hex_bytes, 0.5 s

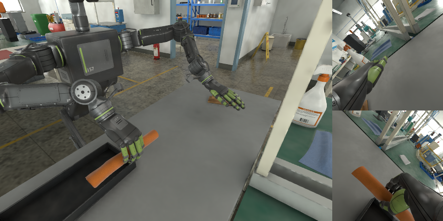R -113 399 393, 1 100 0, 89 -1 -45, 25, tips 17 23 125, 21 65 126, 3 62 126, -12 59 122, -28 57 109. L 242 437 704, 16 98 -13, -76 20 62, 28, tips 56 -104 74, 26 -140 101, 4 -153 102, -18 -145 98, -40 -122 85. Base. Camera 1286, -1 53 85, 100 1 0

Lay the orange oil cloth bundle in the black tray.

3734E48667F58027B4E458008008008008008008008008008008008008008008008098017FC800800800B59800800800800800800800800800800800800800800800800800800
